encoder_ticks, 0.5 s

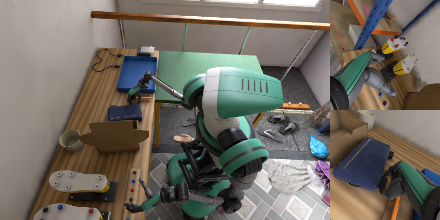R joints -2 21 50 113 55 -90 -10, 374 -479 30, 6 33 -94, 98 -21 -1, 17, tips 13 25 124, 17 70 126, 6 45 62, -10 43 56, -22 42 51. L joints 9 15 -3 136 20 -68 93, 521 141 180, 54 -78 -33, -74 -62 27, 96, tips 15 12 123, 21 -106 124, 4 -106 125, -13 -107 122, -28 -104 102. Torso joints 219. Base. Camera 501 405 1094, -23 -57 -79, -94 33 3
2024,2288,2614,3329,2673,1030,1935,17,13,25,124,17,70,126,6,45,62,-10,43,56,-22,42,51,2151,2223,2017,3594,2271,1270,3103,96,15,12,123,21,-106,124,4,-106,125,-13,-107,122,-28,-104,102,219,0,0,2048

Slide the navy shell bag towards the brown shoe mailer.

2025,2289,2613,3328,2672,1029,1935,3,14,34,122,18,60,124,6,45,63,-10,43,56,-21,42,51,2151,2223,2017,3595,2271,1269,3103,96,15,12,123,21,-106,124,4,-106,125,-13,-107,122,-28,-104,102,219,0,0,2048
